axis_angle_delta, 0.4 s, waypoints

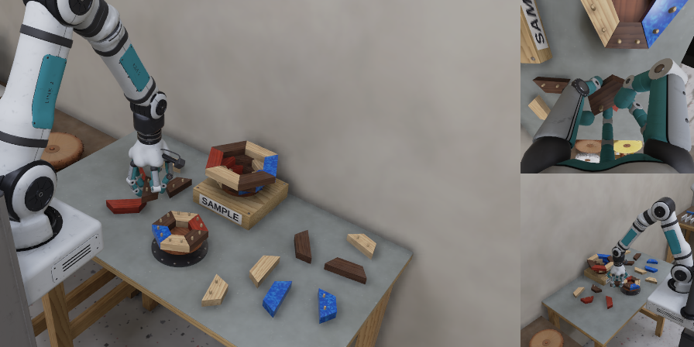R 469 31 120, 1 1 -100, -56 83 1, 45, tips 0 -26 153, 26 -8 108, 19 27 150, -18 27 150, -25 -9 108. Base. Camera -464 -790 1048, 72 39 -58, 52 -85 8

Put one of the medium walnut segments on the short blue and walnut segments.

position: -5.7 -5.9 -0.2; rotation: -0.12 0.05 -0.99 6.2; gripper: 3.0; thumb: 0.0 0.3 -0.2; index: 0.0 0.0 0.0; middle: 0.0 -0.2 0.0; ring: 0.1 -0.3 -0.1; little: 0.0 0.0 0.0
base: 0.0 0.0 0.0
